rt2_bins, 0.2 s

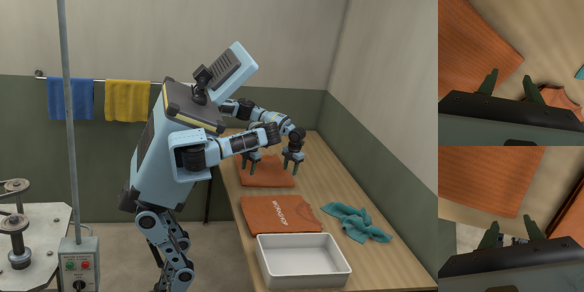R 385 125 897, -1 -1 -100, 50 -86 0, 53. L 612 120 899, 1 -1 -100, 50 -87 1, 53. Base. Camera -169 -1589 1981, 19 86 -47, 98 -16 11

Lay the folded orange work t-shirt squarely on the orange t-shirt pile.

0 130 128 124 127 127 100 133 132 128 124 128 128 99 131 128 128 128
